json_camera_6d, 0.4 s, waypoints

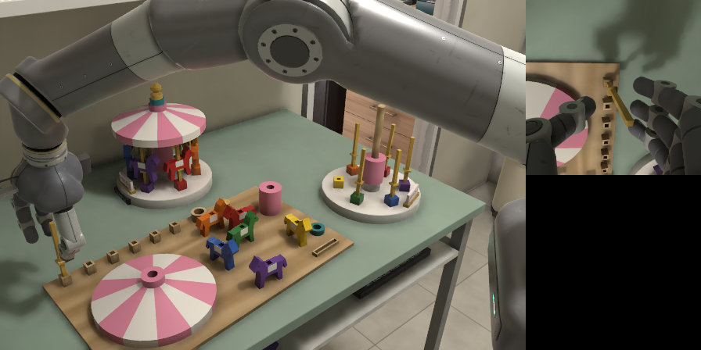R -347 105 846, -16 76 63, -66 -55 50, 42, tips 0 -34 176, 30 32 178, 0 31 178, -30 32 178. Base. Camera 635, 1 -87 -50
{"arm": {"position": [-0.347, 0.105, 0.846], "rotation": [-0.731, 0.333, -0.595, -0.663, -0.554, 0.504], "gripper": 0.042, "thumb": [0.000, -0.034, 0.176], "index": [0.030, 0.032, 0.178], "middle": [0.000, 0.031, 0.178], "ring": [-0.030, 0.032, 0.178]}, "base": [0.000, 0.000, 0.000]}

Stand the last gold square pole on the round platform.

{"arm": {"position": [-0.347, 0.105, 0.846], "rotation": [-0.732, 0.333, -0.595, -0.662, -0.554, 0.505], "gripper": 0.029, "thumb": [0.000, -0.024, 0.176], "index": [0.030, 0.032, 0.178], "middle": [0.000, 0.027, 0.179], "ring": [-0.030, 0.032, 0.178]}, "base": [0.000, 0.000, 0.000]}
